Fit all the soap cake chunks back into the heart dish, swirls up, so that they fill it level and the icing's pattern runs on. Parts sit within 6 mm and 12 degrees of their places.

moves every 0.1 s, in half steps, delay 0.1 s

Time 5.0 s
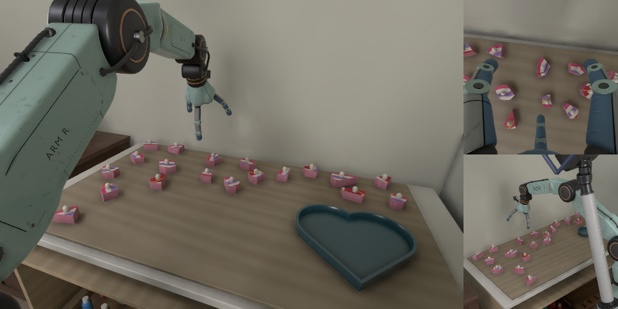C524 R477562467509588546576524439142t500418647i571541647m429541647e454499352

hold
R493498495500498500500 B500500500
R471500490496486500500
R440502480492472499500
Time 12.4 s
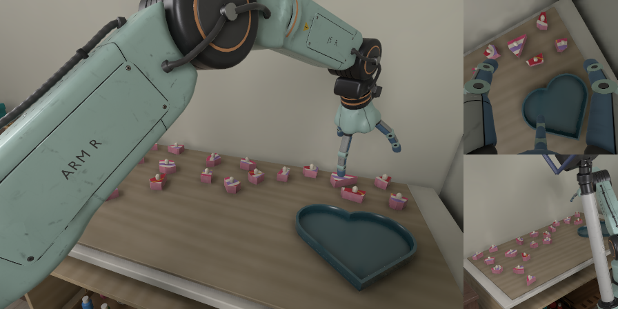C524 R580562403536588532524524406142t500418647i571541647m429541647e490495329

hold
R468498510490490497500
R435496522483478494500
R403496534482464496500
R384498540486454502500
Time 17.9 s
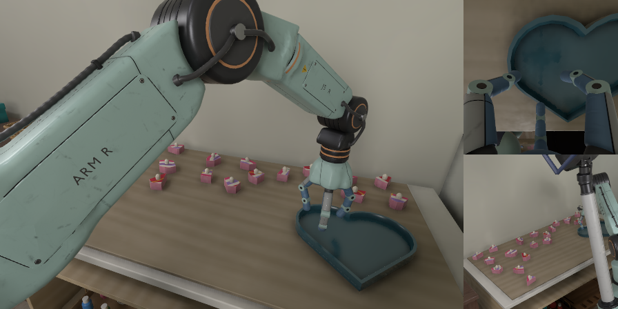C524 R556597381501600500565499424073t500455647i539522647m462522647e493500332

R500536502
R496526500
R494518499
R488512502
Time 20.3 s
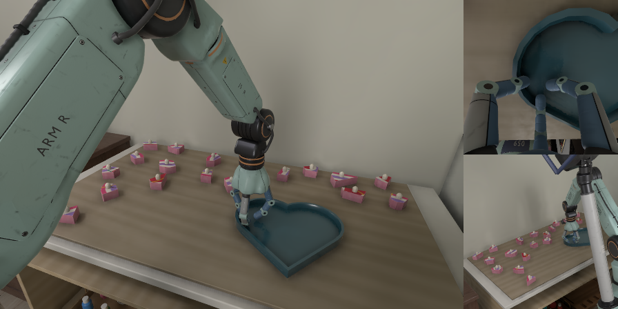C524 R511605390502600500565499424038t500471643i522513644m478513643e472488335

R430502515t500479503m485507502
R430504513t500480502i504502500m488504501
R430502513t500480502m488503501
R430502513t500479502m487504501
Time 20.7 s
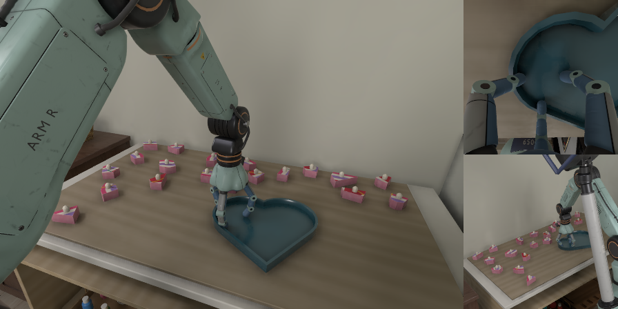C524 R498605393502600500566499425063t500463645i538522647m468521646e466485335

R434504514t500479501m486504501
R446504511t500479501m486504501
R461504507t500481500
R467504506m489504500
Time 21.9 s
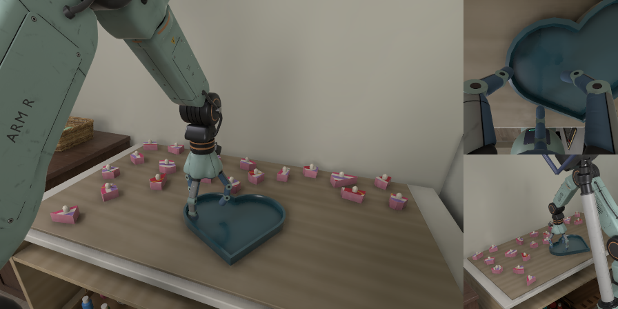C524 R484596395501600500566500425086t500444647i539523647m454526647e458480331

R502484500t500511499m507496499
hold
Rt500503500
hold
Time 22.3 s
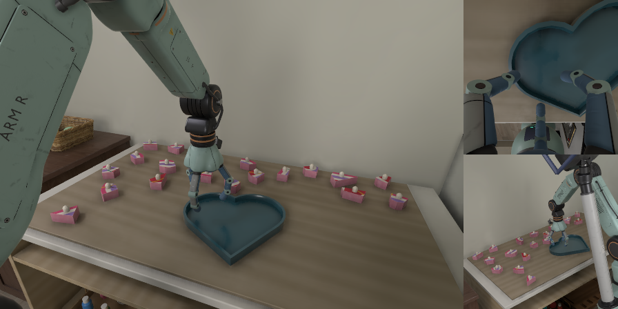C524 R484594395501600500566500425074t500455647i539523647m461523646e458479330

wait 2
R474494499500494500500t500512500i490494500m510494500
R442488499500488500500
R412488497500480500500t500513500i489494500m510494500
R392494494498474500500t500513500i489493500m511494500
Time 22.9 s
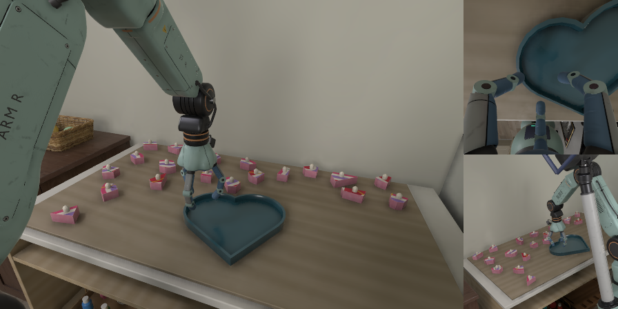C524 R478593395501600501569500427058t500464647i532519647m467519647e455477328

R382498495500472500500t500512500i489493500m510494500
R380500495500472502500t500506500i495497500m510494500
R380500495500474502500t500504500i494497500m505497500
R378500495500472502500t500502499i497499499m501500499
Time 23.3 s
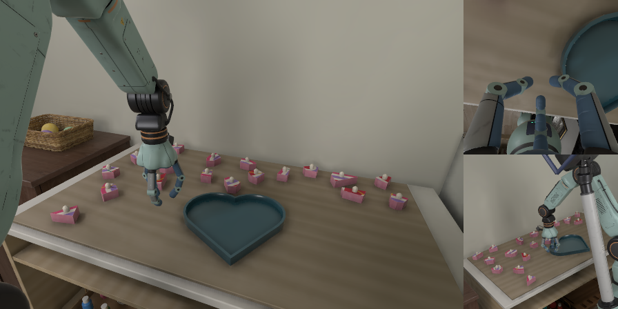C524 R453592394502600500582499443031t500478647i521512647m479512647e447474326

R380500495500472502500t500506498i493496497m505498498
R380502495498472502500t500501500i499499500m502499500
R377502497498472502500m501499501
R381500497500474502500
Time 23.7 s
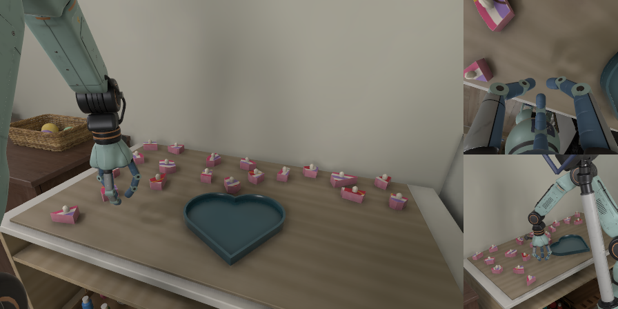C524 R426592392502600500592498462022t500482646i516509646m483510646e439474326

R382502495500474502500t500499500
R392506494500476502500
R416512497500480502500
R442516499500486502500
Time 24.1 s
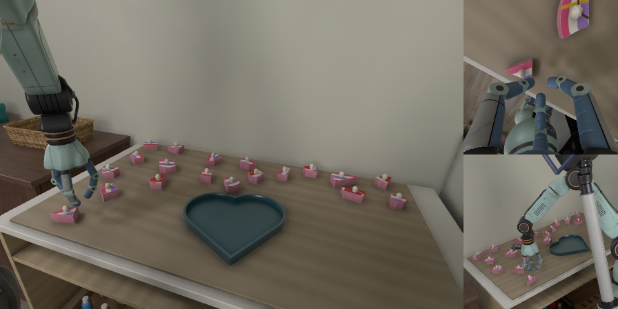C524 R401592391502600500598498480025t500480647i518510647m482510647e430476329

R470512500
R488506500500498502500
hold
hold
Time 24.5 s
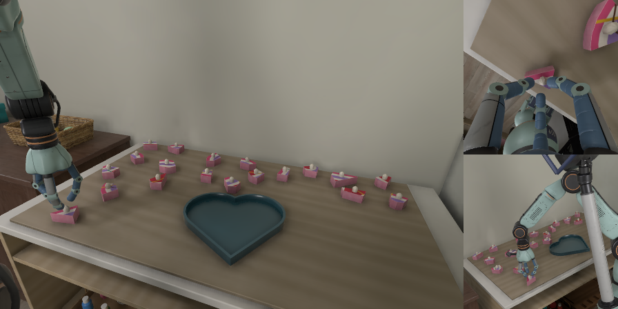C524 R392595390501600500599499487025t500480647i518510647m482510647e426478331

hold
R504516500502500502500
R508532501502498502500i498499499m501499499
R506532501t500504498i494497497m506497497
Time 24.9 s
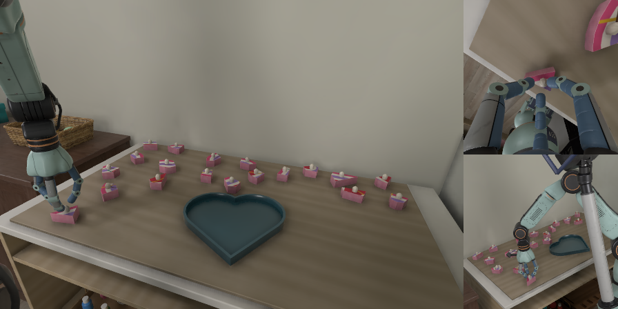C524 R393598390500600501599500487025t500480646i518510647m482510647e426479332

R502522502t500501500i499500500m501500500
R500512500t500505498i494497497m506497497
Rt500508496i489493494m511493494
Rt500515493i480488488m519489488
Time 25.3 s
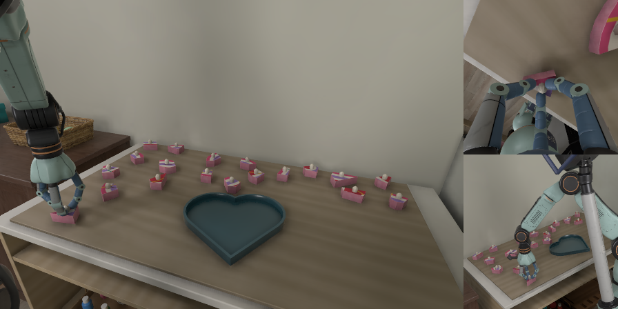C524 R393601390500600501599500488016t500483645i514508645m487508644e426480334

Rt500517491i477487484m522487485
Rm523490485
Ri478489485
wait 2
R510486497500496500500
R527472493500488500500
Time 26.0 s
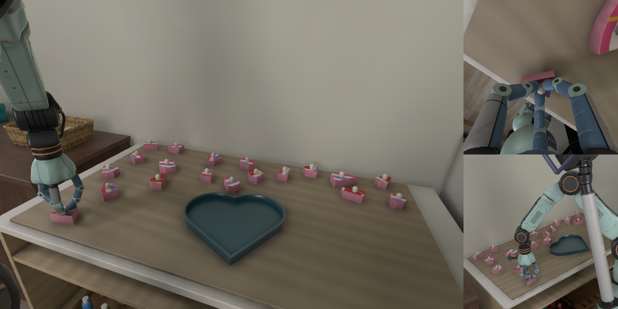C524 R393601390500600501599500488008t500489643i511505643m489504643e426480334

R562474486500470500500
R596488476500456500500
R610498472500450500500
R612500472498446498500
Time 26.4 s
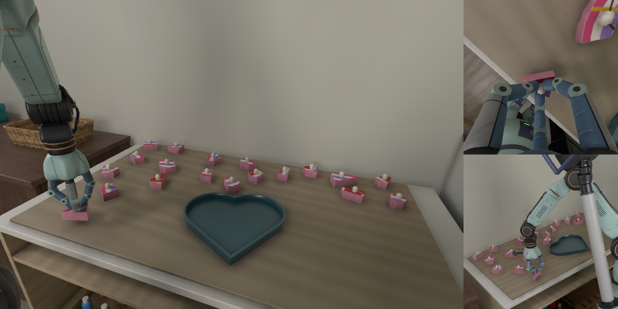C524 R406597388500600501600500509008t500489643i511505643m489504643e433475328

R614500472498444498500
R612500472500446498500
R614500472500446498500
R615498470498446498500
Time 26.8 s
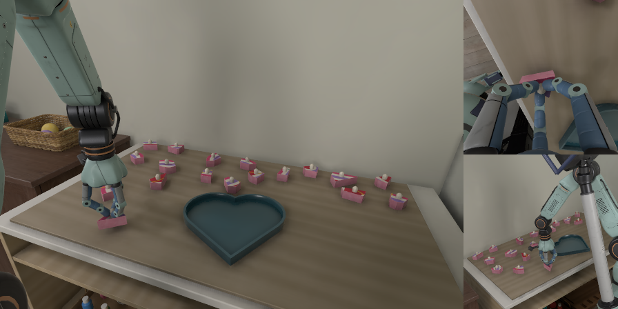C524 R434597381499600501586500552008t500489643i511505643m489504643e443471320

R614494472498446498500
R614488472500444498500
R610484472499446496500i477490484m523492485
R612482472499446496500
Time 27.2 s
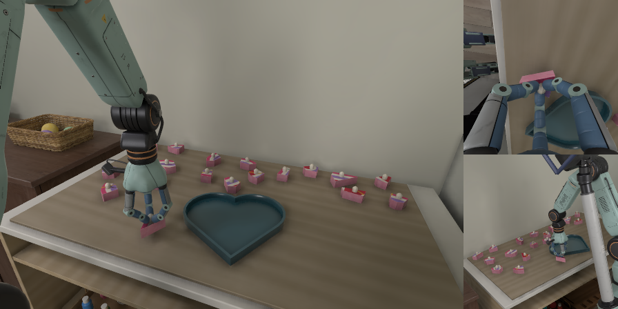C524 R456596376499600501562499579008t500489643i511505643m489504643e448470316

R612488474498446498500
R612494474498446498500
R606494475500450498500
R591492479500458498500
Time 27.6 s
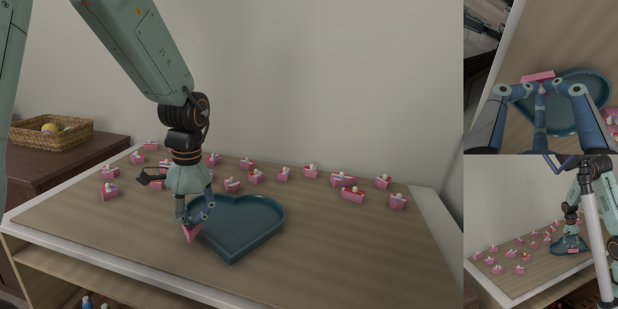C524 R481593370500600501525499597008t500489643i511506643m489505643e453469314

R566492484499468496500
R541494491499480496500
R521498497498490498500
hold
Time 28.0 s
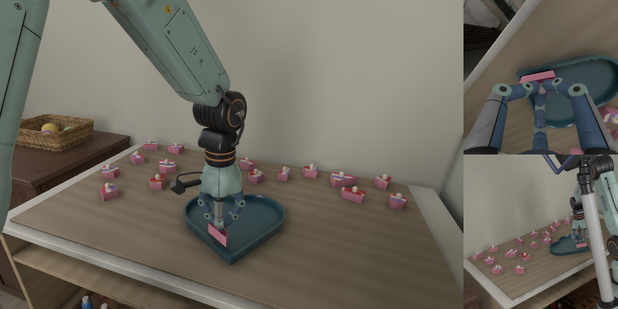C524 R496591366501600501501499600008t500489643i511506643m489505643e457470314

R500502502
hold
hold
hold
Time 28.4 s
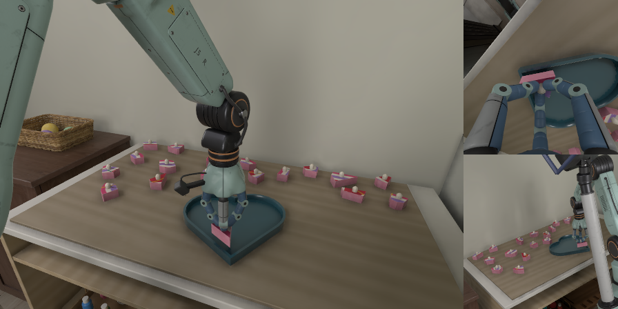C524 R497592366501600501500499600008t500489643i511506643m489505643e457470314

R504504502
R505506505498500498500
R503510504
R502514502
R500520500
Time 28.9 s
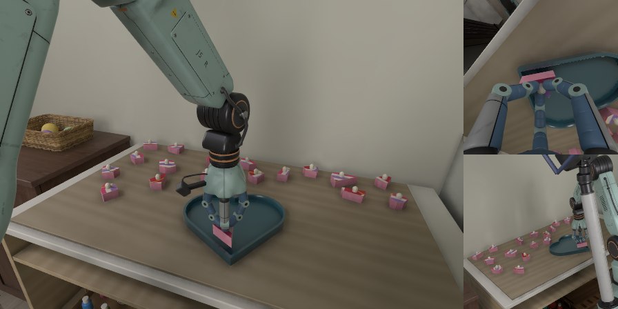C524 R498593367502600500500500600008t500489643i511506643m489505643e458471316

R500524500
R498522498
R498518498m524493485
R498512498
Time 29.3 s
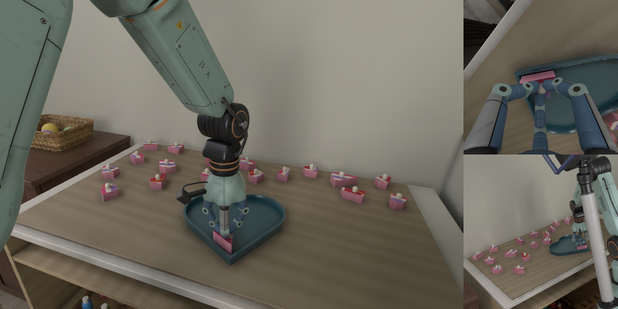C524 R498598367502600500500500600008t500489643i511506643m489505643e460473318

R500506498
R500504498
Ri477491485
R500504500
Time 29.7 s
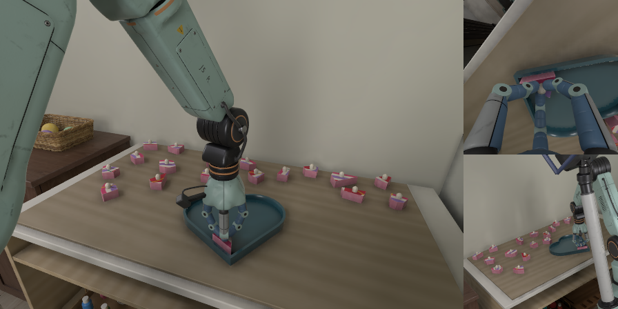C524 R498599367502600500500500600009t500488643i512506643m488505643e460473319

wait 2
Rt500506496i487495493m513496493
Rt500501500i499500500m501500500
Rt500498500i502501500m498501500
Rt500496500i503502500m497502500
Rt500487501i510506501m490507501
Rt500481503i515510503m485510503
Rt500478504i518511504m483512504
Rt500481503i517511504m484511503
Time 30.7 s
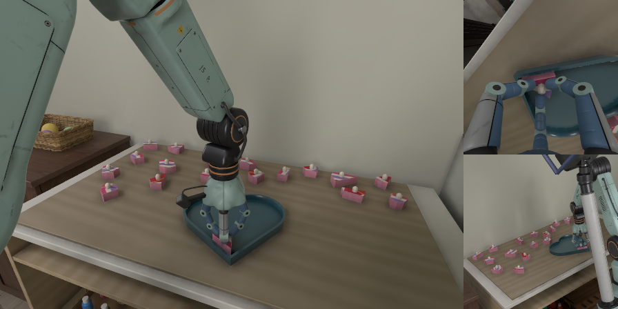C524 R498599367502600500500500600032t500476644i520511643m478512645e460473319

Rt500491502i516510504m495503501
Rt500502501i516510505m501499500
Rt500506500i516509505m504497500
Ri514508505
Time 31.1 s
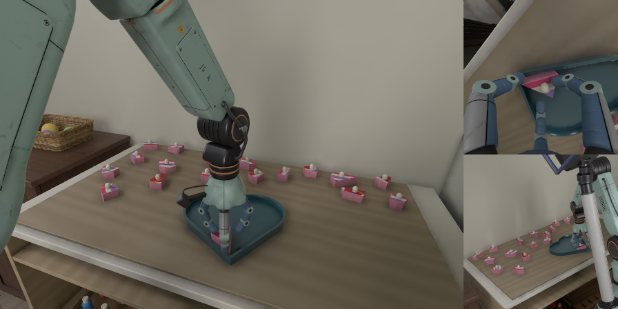C524 R498599367502600500500500600052t500463647i526515644m469518646e460473318

Rt500503499i505503502m503498499
Rt500507498i486492497m509495497
Ri483490495
Rt500507498i485491495m508495497
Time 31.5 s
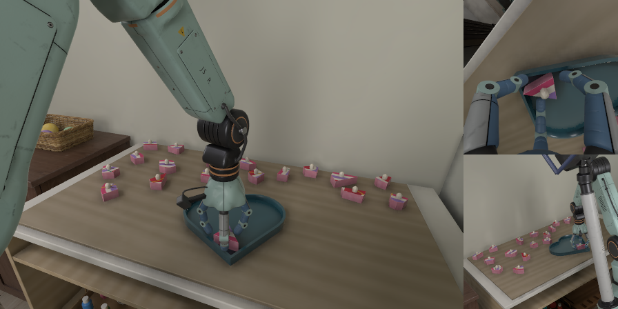C524 R498600367502600500500500600050t500469646i534520647m475515645e461473319

Rt500496501i500500501m495503502
Rt500494502i504502503m492505503
Ri506503503m491506503
R500500500t500498501i504502502m496502501
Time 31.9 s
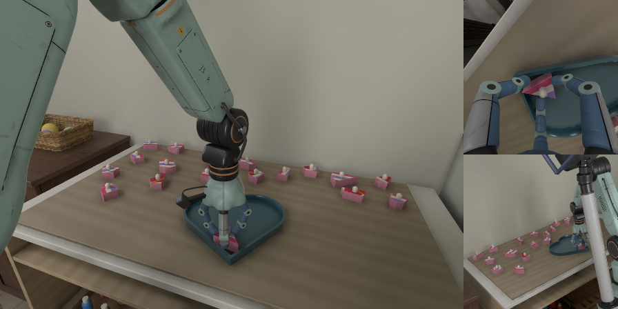C524 R498600367502600500500500600043t500470646i525515646m475514646e460473319

R500488500i501500500m500499500
R500470500i499500500m502499500
R502464518t500511500i489494499m511494500
R504470549500502500500t500503500i495497499m504498499
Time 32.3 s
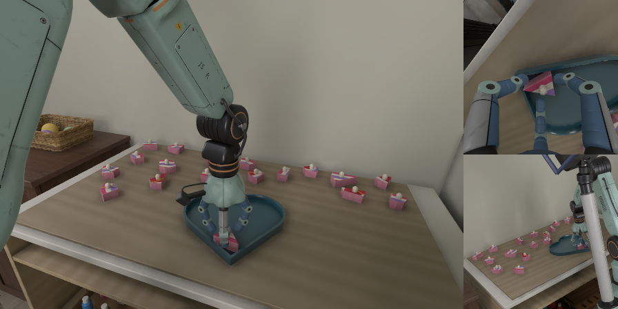C524 R498597367502600500500500600049t500468647i528516647m472516647e459472317

R506482581t500511497i486492495m513492495
R507492606502502502500t500505500i496497500m505497500
R507498618t500504500i498499501m502499501
R509500620t500499501
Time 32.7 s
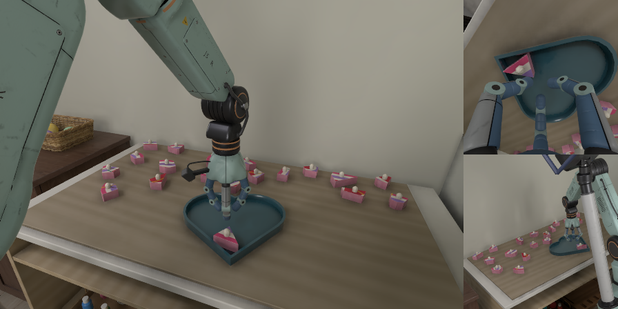C524 R499592386502600500501500600024t500479646i517510645m482510645e462479328

R507502622502502502500t500509497i488493495m511494495
R507502622t500499500i499500500m501500500
R509502620t500505498i493496497m507496497
R508504614t500496502i506503503m495503503
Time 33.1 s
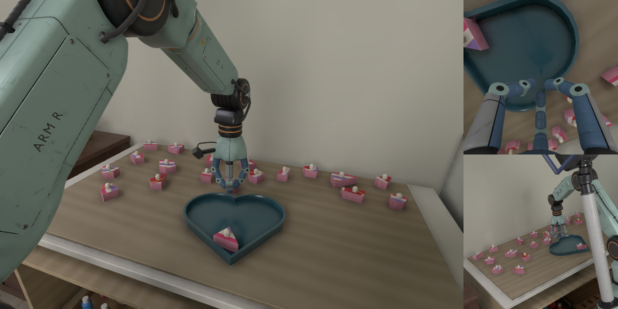C524 R500592413500600500502500600017t500482645i513508644m486508644e467494344

R506508597504502500500
R505516573i505503502
R504514545
R503508523
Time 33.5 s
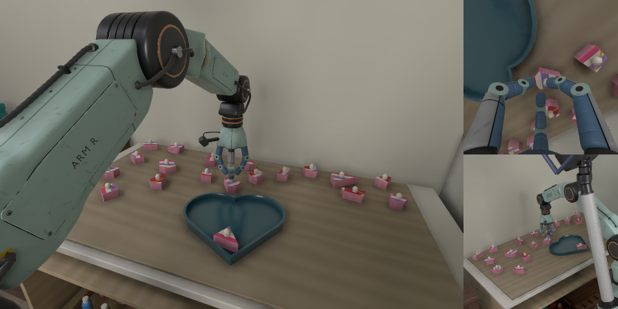C524 R501594430500600501503499600024t500480647i517510647m483510647e469506353

R501504508
hold
hold
R500500500
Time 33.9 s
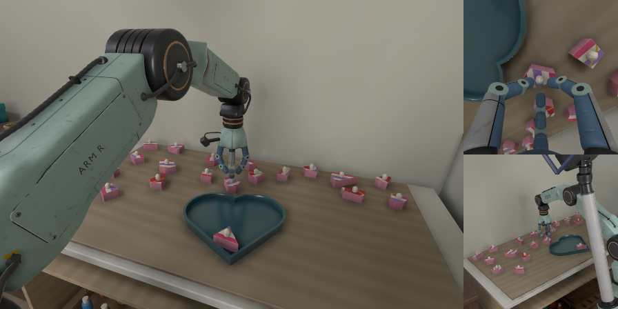C524 R501595433500600502503498600025t500479647i518510646m482510647e469509355

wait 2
R500516496
R499530494t500501500m501499500
R499530496t500505498i495497498m506496497
R498524498t500501500i499500500m501499500
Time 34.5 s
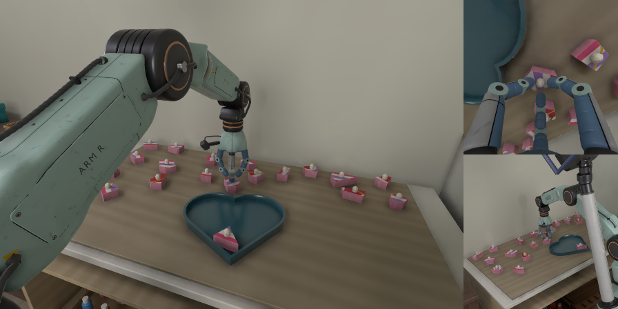C524 R501599433500600502503498600024t500480647i518510646m483510647e469510355

R500512500t500505498i494496497m507496497
Rt500508497i489494495m511494495
Rt500515493i480488488m520489488
Rt500518490i477487484m524486483
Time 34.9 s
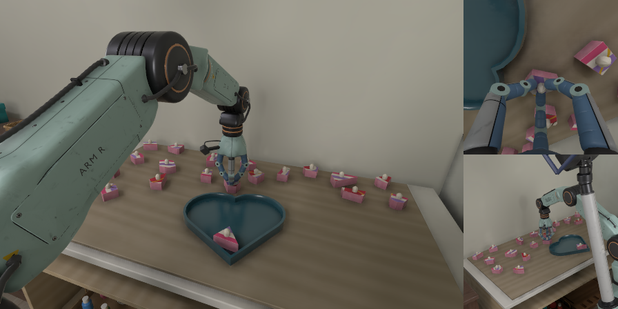C524 R501601433500600502503498600010t500487644i512506644m489506644e469510355

R500502500m523488483
hold
Rt500515491
Rm522488484
hold
R500490500
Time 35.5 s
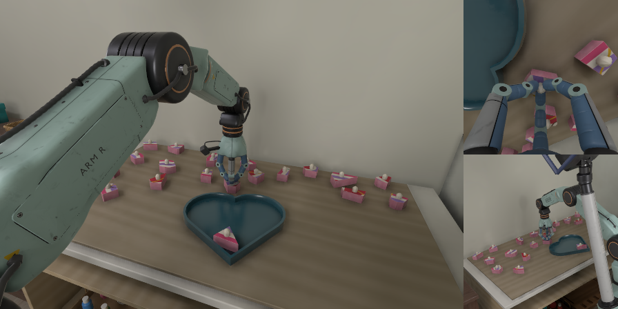C524 R501601433500600502503498600008t500488643i511505644m490505644e469511355

R500468500
R498458482500484500500
R494466449500456500500
R491478426500438500500
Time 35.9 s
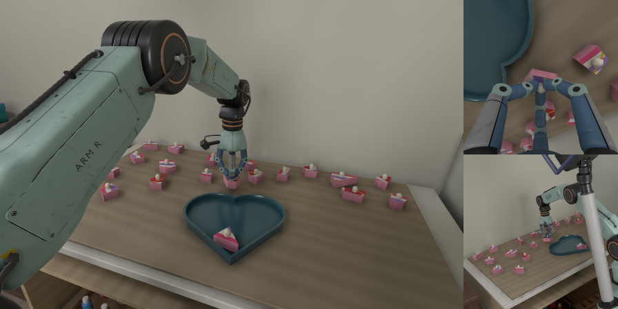C524 R500595430500600502493498600008t500488643i511505644m490505644e469507353

R490490418498430500500
R488498416498428500500
R488500418500430500500
R490498416500428500500i477489484m522489484
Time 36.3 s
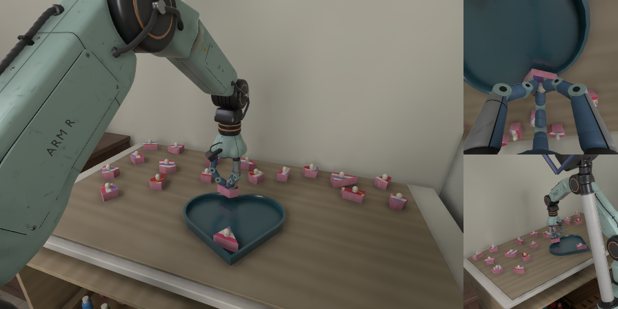C524 R498593412500600502445498583008t500488643i511505644m490505644e466492342

R490498416498426500500
R490498420498428500500
R490496420498430500500
R490494422498432500500
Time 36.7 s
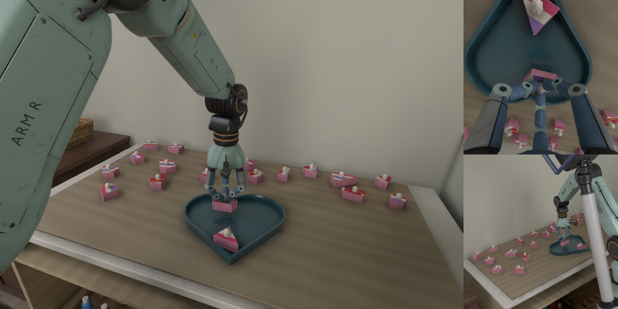C524 R496593391499600502406499535008t500488643i511506644m489505644e462479328

R491490430500438500500
R493492443500450500500
R495496461498466500500
R497498477498480500500
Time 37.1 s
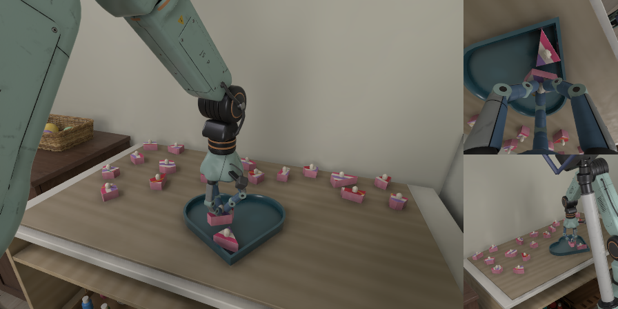C524 R495591380499600502400499501008t500488643i511506643m489505644e460474321

R499502492
R500504498500498500500
hold
hold
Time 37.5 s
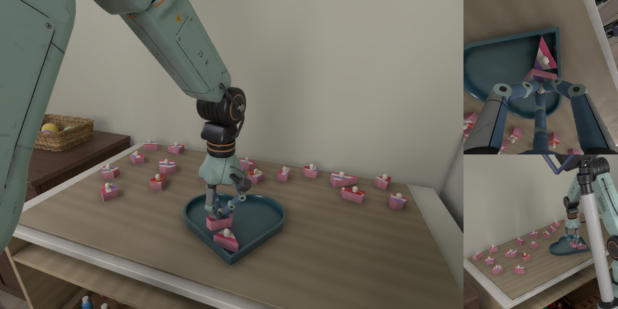C524 R495592378499600502400499495008t500488643i511506643m489505644e459473320

hold
R498500504500490502500
R495500507500482504500
R495500505500486504500
hold
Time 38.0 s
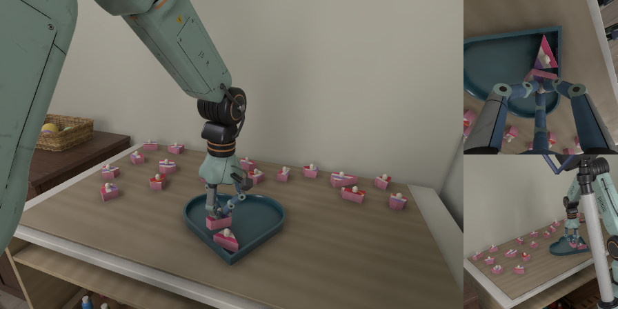C524 R494592379498600501401498486008t500488643i511506643m489505644e460474321

R498500500500498500500
hold
hold
hold
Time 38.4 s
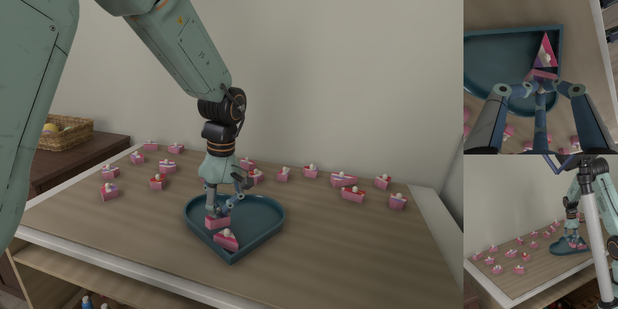C524 R494592379497600501401497485008t500488643i511506643m489505644e459474321

R500500500502500500500
R498502500
R498504500
R498508500
R500508500
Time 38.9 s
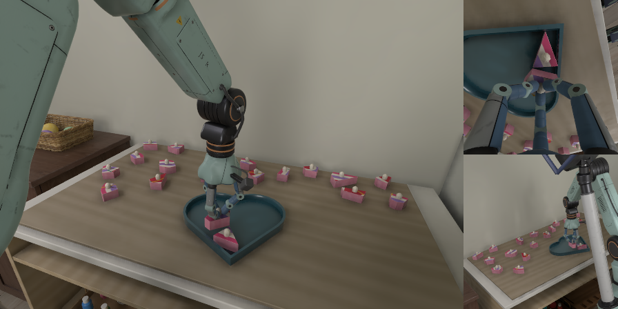C524 R493592379497600502401497485008t500488643i511506643m489505644e459474321

R500508500i477490484m523490484
R500506500
hold
hold
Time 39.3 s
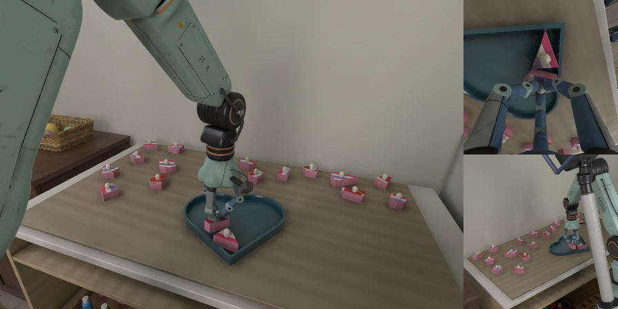C524 R493594379497600502401497485008t500488643i511506643m490506644e460475322

hold
hold
R502510500
R502522498
R505522495
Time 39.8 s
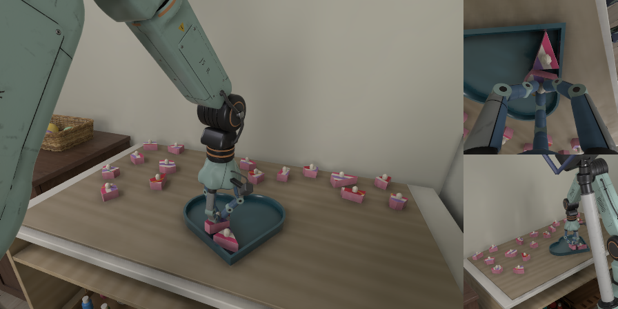C524 R494596379497600502401497485008t500488643i511506643m490506644e460475322

R507516491
R505512491
R503508494
hold
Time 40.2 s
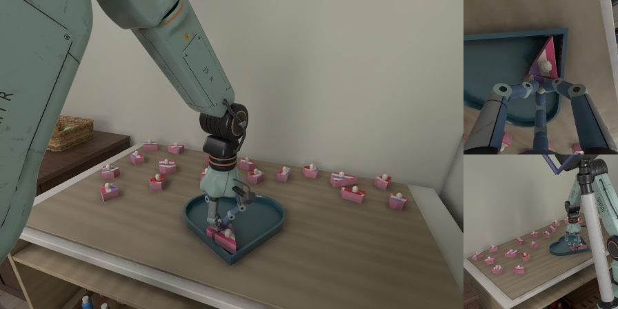C524 R495599377497600502401497485008t500489643i511506643m489506644e462476323

hold
R500504498
hold
R500504498500500500500
hold
Rt500510494i482491488m518492488
Rt500504498i494497497m507497497
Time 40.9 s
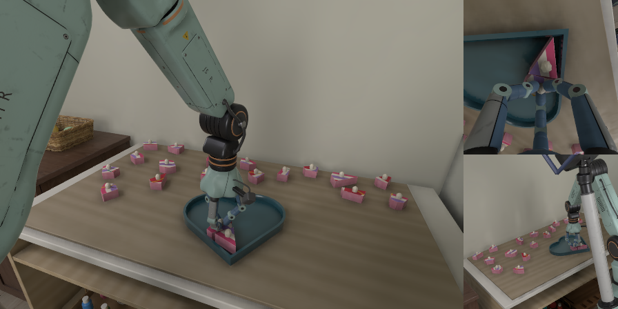C524 R495599377497600502401498484009t500488643i511507644m489506644e462476323

Rt500499500i501500500m499500500
Rt500497500i503502500m498501500
Rt500495500i504502500m496502500
Rt500483502i514508502m486509501
Rt500478503i517510503m482511502
Rt500477504i519511504m482511503
